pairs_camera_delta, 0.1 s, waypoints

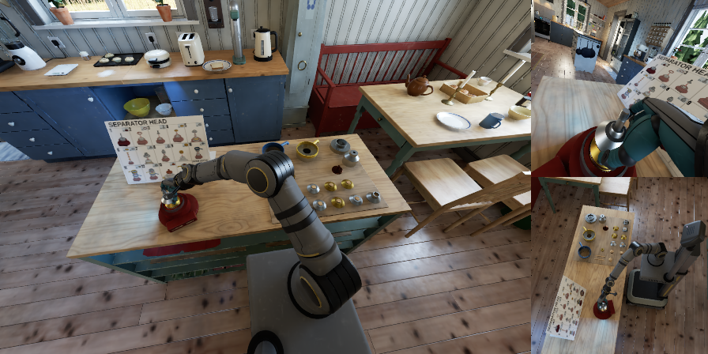R -388 79 710, -35 76 55, -77 -57 30, 35, tips 12 6 104, 12 71 105, 5 37 59. Base. Head -8 52. Camera 725, 0 -62 -79

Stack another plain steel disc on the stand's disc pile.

position x=+0 y=+6 z=+9 rotation rx=-2.1 ry=+2.4 rz=-1.7 grip=-15 thumb thumb_x=+0 thumb_y=+2 thumb_z=+0 index index_x=+0 index_y=-3 index_z=+0 middle middle_x=+0 middle_y=+0 middle_z=+0 | base forward=+0 left=+0 turn_left=+0.0
